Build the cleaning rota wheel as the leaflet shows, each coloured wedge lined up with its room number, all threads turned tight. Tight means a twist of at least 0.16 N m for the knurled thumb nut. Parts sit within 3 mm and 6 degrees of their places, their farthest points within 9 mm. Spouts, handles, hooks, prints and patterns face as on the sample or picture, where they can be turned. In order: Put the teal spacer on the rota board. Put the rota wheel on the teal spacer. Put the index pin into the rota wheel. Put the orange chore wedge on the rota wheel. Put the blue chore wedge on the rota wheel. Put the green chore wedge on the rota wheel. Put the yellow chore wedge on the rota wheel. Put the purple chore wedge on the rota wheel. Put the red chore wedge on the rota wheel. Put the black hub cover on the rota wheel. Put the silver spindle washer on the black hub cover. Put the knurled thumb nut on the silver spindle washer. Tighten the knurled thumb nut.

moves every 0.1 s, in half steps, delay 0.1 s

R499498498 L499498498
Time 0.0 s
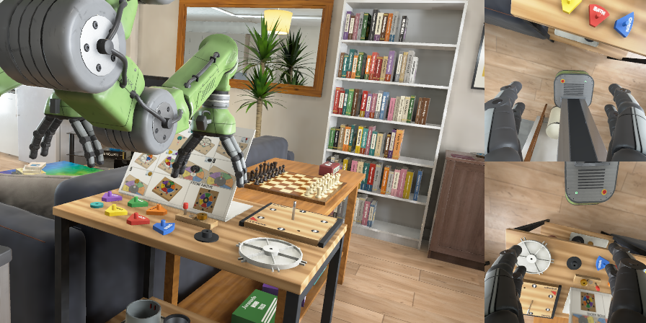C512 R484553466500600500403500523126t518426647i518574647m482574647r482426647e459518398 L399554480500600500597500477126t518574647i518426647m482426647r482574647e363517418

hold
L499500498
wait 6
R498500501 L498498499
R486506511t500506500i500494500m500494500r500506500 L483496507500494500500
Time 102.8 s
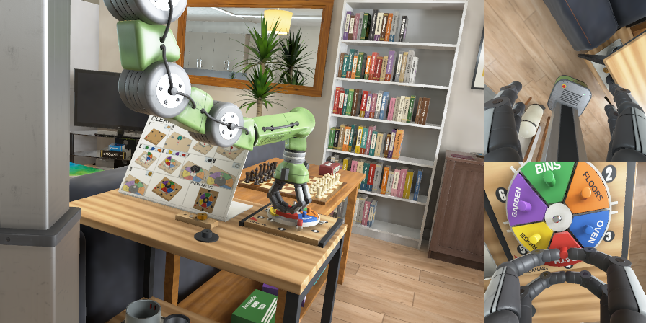C512 R538590524500600500582500443006t518487630i518510631m482506629r482494629e484525469 L340558509499600500590501544126t518574647i518426647m482426647r482574647e351521437

R499498498498500501500
R499502496
R497504497498500501500
R497508497
R498506499
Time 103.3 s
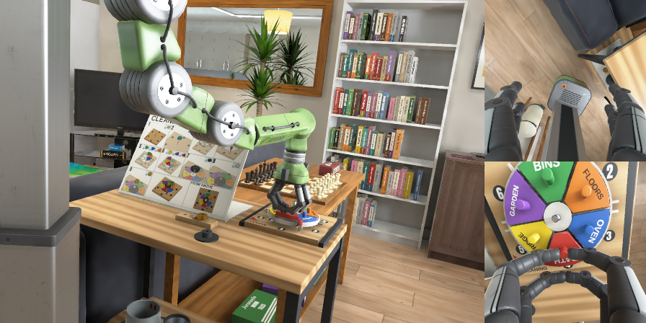C512 R538591524499600499582500443006t518487630i518510631m482506629r482494629e484525469 L340558509499600500590501544126t518574647i518426647m482426647r482574647e351521437

R500506500
R500506500
R499508498
R499506498
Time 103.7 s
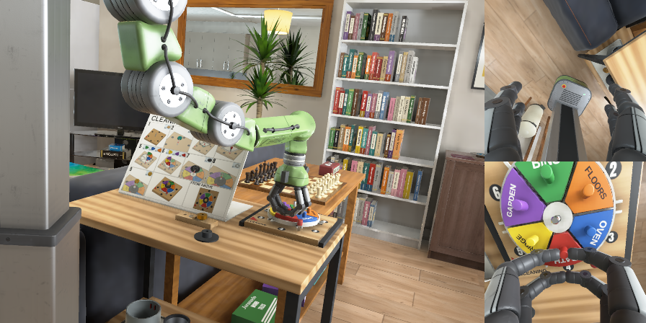C512 R538593524498600498582500443006t518487630i518510631m482506629r482494629e485525470 L340558509499600500590500544126t518574647i518426647m482426647r482574647e351521437

hold
hold
hold
Rt500505498i500492496m500494497r500507497
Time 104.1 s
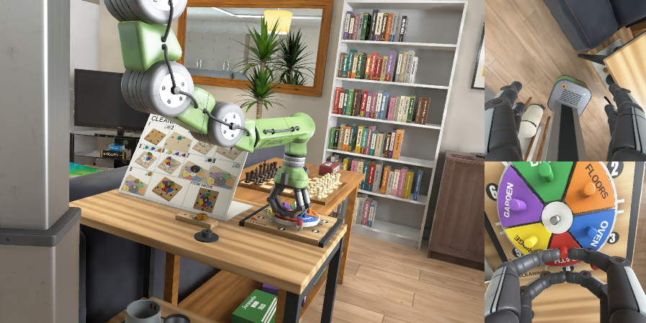C512 R538594524499600498582500443006t518487630i518510631m482506629r482494629e485525470 L340558509499600500590500544126t518574647i518426647m482426647r482574647e351521437

R498496499t500500499i500499500m500499500r500501500
Rt500499500i500501500m500501500r500499500
R499496498t500498500i500502500m500502500r500498500
R499494498t500498499i500502499m500502499r500498499
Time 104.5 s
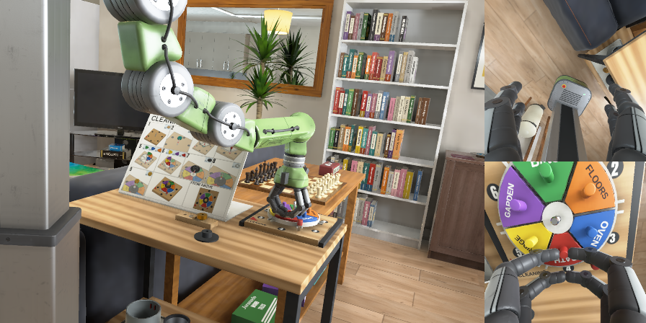C512 R538594524499600498582500443009t518486631i518511631m482507630r482493630e485525470 L340558509499600500590501544126t518574647i518426647m482426647r482574647e351521437

Rt500497499i500502499m500503499r500497499
R499492498t500493500i500508499m500511500r500489500
R497490497t500488500i500513500m500516501r500483501
R489486495498500501500t500485502i500517500m500520501r500480501
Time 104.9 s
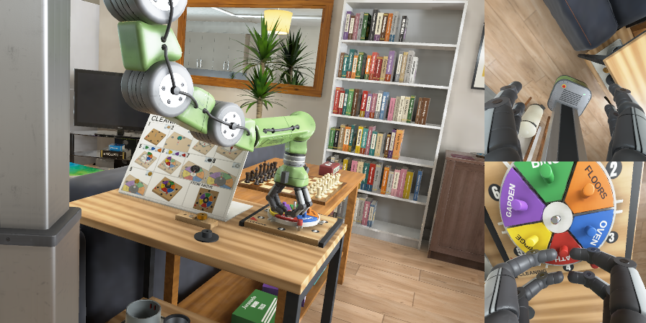C512 R538593524499600499582500443019t518481630i518516630m482513629r482487629e485525470 L340558509499600500590501544126t518574647i518426647m482426647r482574647e351521437

R476482491495502503500t500490501
R451486481493510504500t500496500
R424496467492522506500r500496500
R402504458494536506500
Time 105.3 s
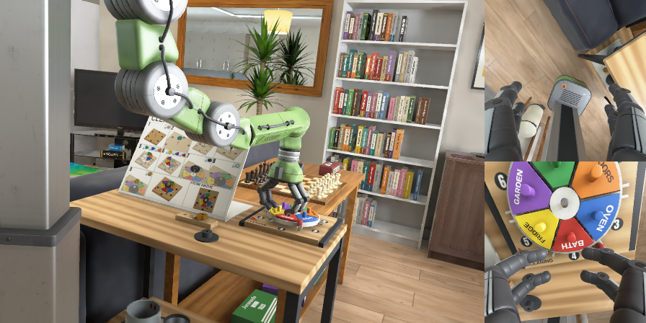C512 R531590522496600495579500439045t518469631i518530631m482530630r482470630e482525468 L340558509499600500590501544126t518574647i518426647m482426647r482574647e351521437

R389506454494548506500
R383508450494554506500
R383508450493556508500
R383510450495558509500
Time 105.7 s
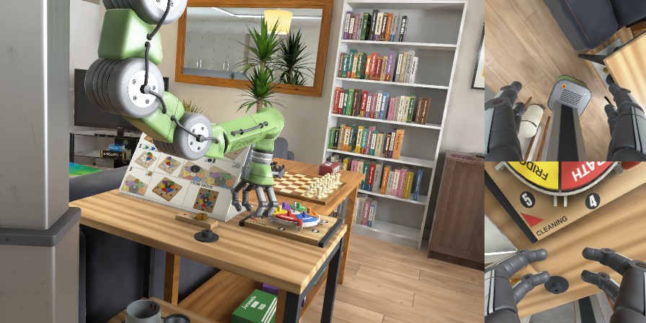C512 R508591512491599494554500416045t518469631i518531631m482531630r482469630e468531457 L340558509499600500590501544126t518574647i518426647m482426647r482574647e351521437

R387512453497556510500
R392514455497550510500
R406516459497542510500
R432518469497526510500
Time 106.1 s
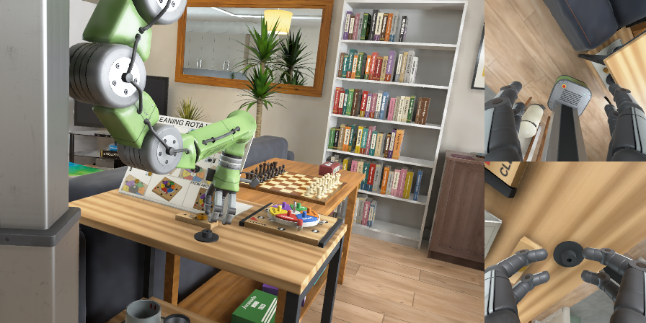C512 R485594503483599497520500402045t518469631i518531631m482531630r482469630e456536442 L340558509499600500590501544126t518574647i518426647m482426647r482574647e351521437

R456520480497510510500
R480514492500502508500
hold
R501500498
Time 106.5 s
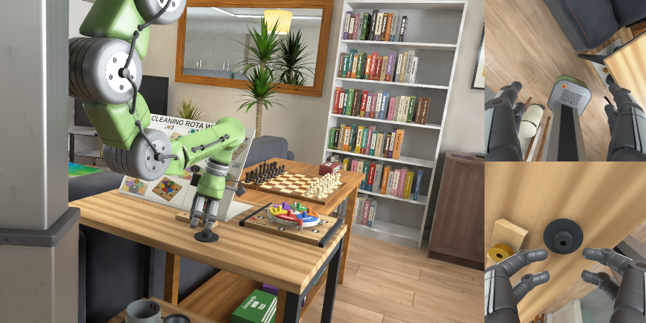C512 R477597500478597498512500401045t518469631i518531631m482531630r482469630e451538436 L340558509499600500590500544126t518574647i518426647m482426647r482574647e351521437

hold
R499498498
hold
R501504498t500503500i500495500m500495500r500505500
R504514499
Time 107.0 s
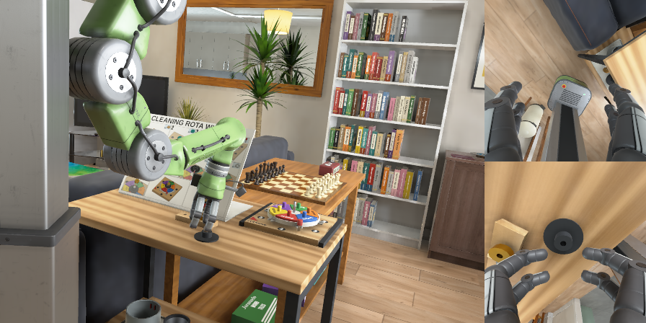C512 R477597500478597498512500401045t518469631i518531631m482531630r482469630e451538436 L340558509499600500590500544126t518574647i518426647m482426647r482574647e351521437

R506522500t500506500i500495500
R504526499t500505500i500495500m500495500r500505500
R500520500i500495500m500495500r500505500
R501510498t500502500i500495500r500505500
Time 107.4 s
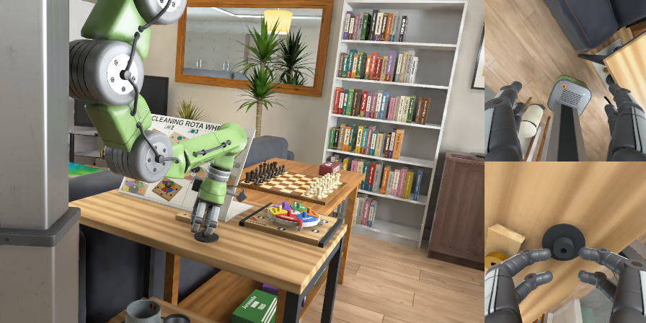C512 R478601500477597497512500401035t518475631i518525630m482525630r482474630e452539436 L340558509499600500590500544126t518574647i518426647m482426647r482574647e351521437

Rt500502500i500495500m500495500r500505500
Rt500503500i500495500m500496500r500505500
Rt500503500i500495500m500496500r500505500
Rt500499500i500499500m500496500r500505500
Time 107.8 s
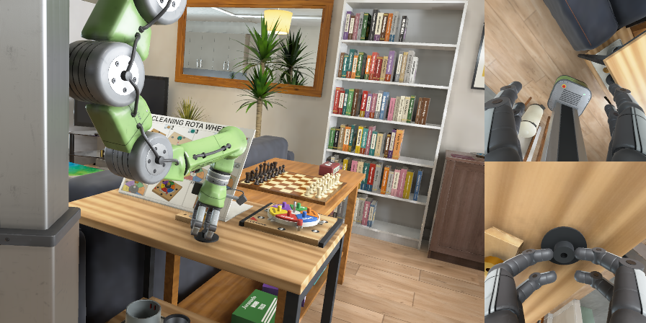C512 R478603500477597498512500401026t518477631i518520631m482520630r482480630e452540436 L340558509499600500590500544126t518574647i518426647m482426647r482574647e351521437

Ri500501500m500496501r500505501
Rm500496500r500505500
Rm500495500r500505500
Rm500495500r500505500
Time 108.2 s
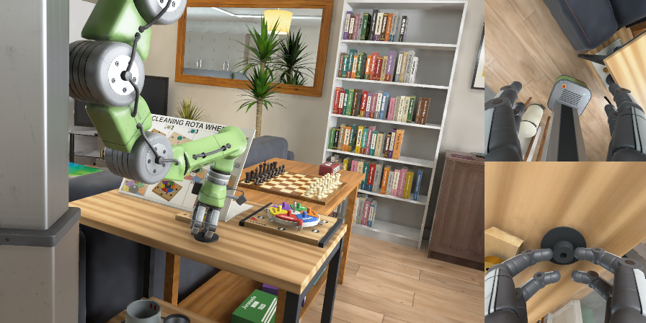C512 R478603500478597498512500401027t518476631i518520631m482515631r482486631e452540436 L340558509499600500590500544126t518574647i518426647m482426647r482574647e351521437

Rm500495500r500505500
Rm500495500r500505500
Rm500495500r500505500
Rm500495500r500505500
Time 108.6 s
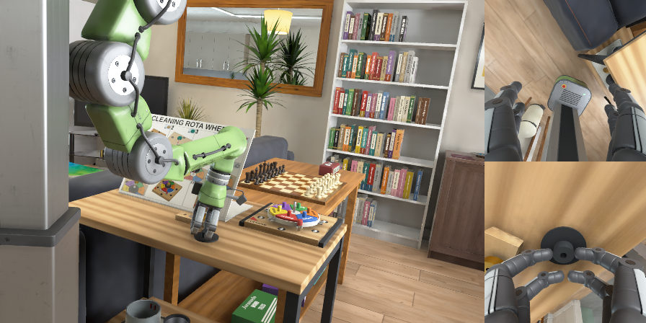C512 R478603500478597498512500401028t518476631i518520631m482510631r482491631e452540436 L340558509499600500590500544126t518574647i518426647m482426647r482574647e351521437

Rt500504499i500498499m500499499r500501499
Rt500511497i500488495m500491494r500510494
Rt500517492i500479488m500482486r500518486
Rt500519490i500474484m500477483r500523482
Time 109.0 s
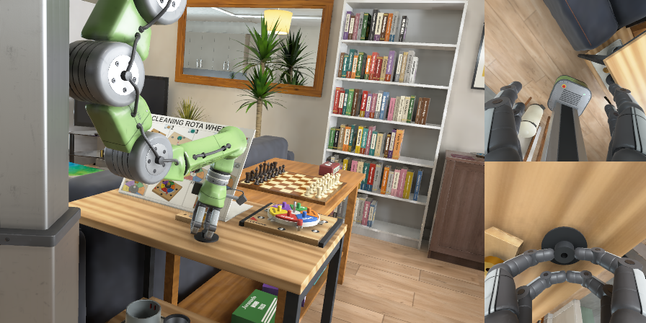C512 R478603500478597498512500401023t518480631i518519630m482507630r482495630e452540436 L340558509499600500590500544126t518574647i518426647m482426647r482574647e351521437

hold
Rt501517491i500475485m500480486r500520485
Rt501515492i500476486m500481487r500519486
hold
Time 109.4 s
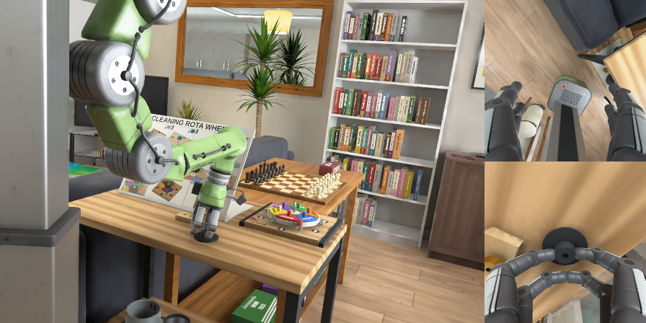C512 R478603500477597498512500401022t518481630i518519630m482506629r482496629e452540436 L340558509499600500590500544126t518574647i518426647m482426647r482574647e351521437

R501500498
hold
R501496498
R501480498
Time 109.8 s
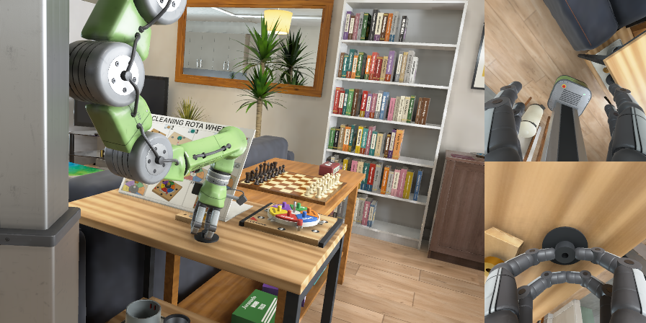C512 R478603500477597498512500401022t519481631i518519631m482506629r482496629e452540436 L340558509499600500590500544126t518574647i518426647m482426647r482574647e351521437

R502462501500502500500
R509442505500514500500t500512494i500481490m500485491r500515490
R518430510500528500500t500509496i500485494m500490495r500511494
R529432515500542500500i500484492m500488493r500512493
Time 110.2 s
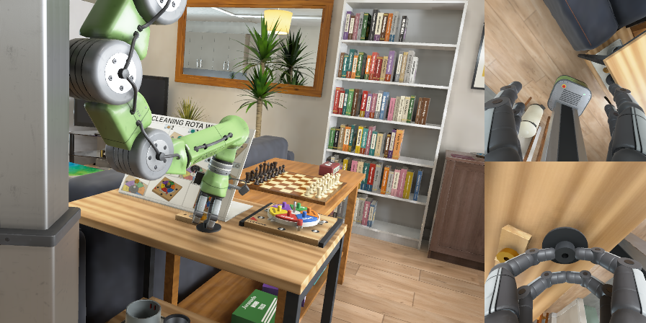C512 R479594501478597499505501400022t519481631i518519631m482506629r482496630e452538437 L340558509499600500590500544126t518574647i518426647m482426647r482574647e351521437

R539442522498552499500t499511494i500481491m500486492r500514491
R551456530498560499500t499513492i500479488m500484489r500517488
R562466538500566500500t500515491i500477486m500482487r500519486
R575480543500574500500t500516490i500475484m500480485r500521484
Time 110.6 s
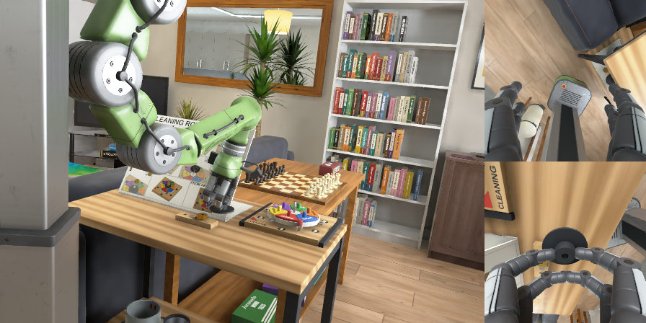C512 R489583507479598507467500406022t518481631i518519631m482506629r482495630e455536441 L340558509500600500590500544126t518574647i518426647m482426647r482574647e351521437

R585490551500580500500t500518489i500473482m500478483r500522482
R593496558500588500500
R601498560501594498500i500473483
R604498563501598498500
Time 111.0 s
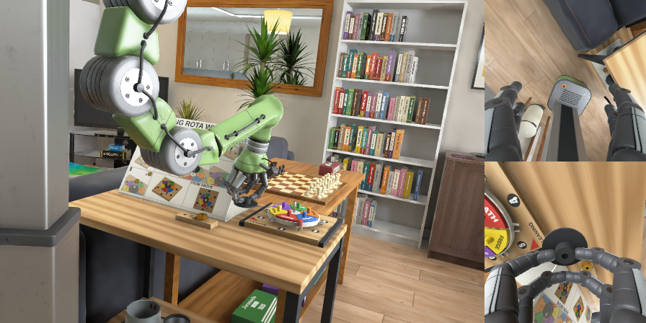C512 R507581518486597517420499441022t517481631i518519631m482506629r482496630e464538450 L340558509500600500590500544126t518574647i518426647m482426647r482574647e351521437

R604498563501600498500
R602496564501600496500
R600498564501596496500
R593498559501582496500
